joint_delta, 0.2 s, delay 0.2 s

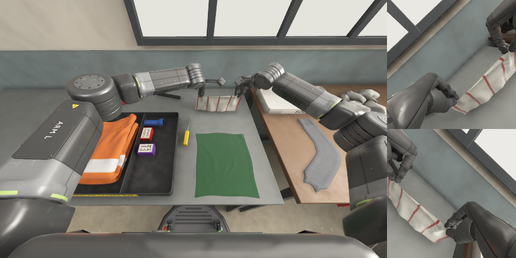R joints 78 43 -76 81 55 -52 34, 655 -237 123, 14 3 -99, 98 17 14, 0, tips 13 38 125, 24 49 125, 6 51 126, -10 43 56, -22 42 51. L joints 91 7 -99 65 52 -55 64, 656 -40 124, 14 -3 -99, -97 18 -14, 0, tips 14 -42 125, 24 -47 125, 6 -50 125, -10 -43 56, -22 -41 51. Torso joints 280. Base. Head 0 50. Camera 95 -2 562, 60 0 -80, 0 -100 0

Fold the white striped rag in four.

R517501492497503511502500t506538480i494482491m498481489r500500500l500500500 L510499505499492498499501t505464481i493515492m498516490r500500500l500500500 B500500500
